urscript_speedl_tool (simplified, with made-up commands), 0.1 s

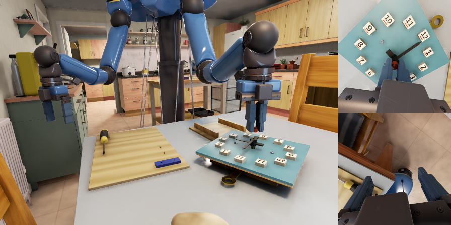R -420 164 651, 0 100 0, -91 0 42, 94. L 223 161 460, 0 100 -1, -100 0 4, 14. Base. Camera 267, -1 24 97, 100 5 0

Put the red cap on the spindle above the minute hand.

right: speedl(in_tool([0.000, 0.000, 0.000, 0.00, 0.00, 0.00]), a=5)
right: rq_move(0)
left: speedl(in_tool([-0.022, -0.001, 0.068, 0.00, 0.00, 0.00]), a=5)
left: rq_move(255)
set_base([0.000, 0.000, 0.00])
